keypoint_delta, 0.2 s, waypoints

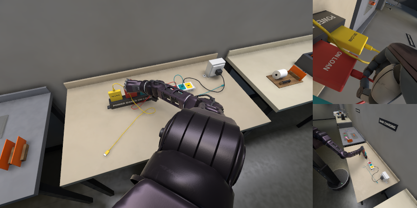R -149 572 572, -41 36 84, -90 -5 -42, 0, tips 13 34 90, 16 40 91, 6 37 55, -8 33 50, -18 33 45. Base. Head -61 53. Camera 718, 0 80 61, 100 0 0

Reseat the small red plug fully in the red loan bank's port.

R502509501500502500500502500t503514492i503488491m500501498r500501498l500501498 E501500
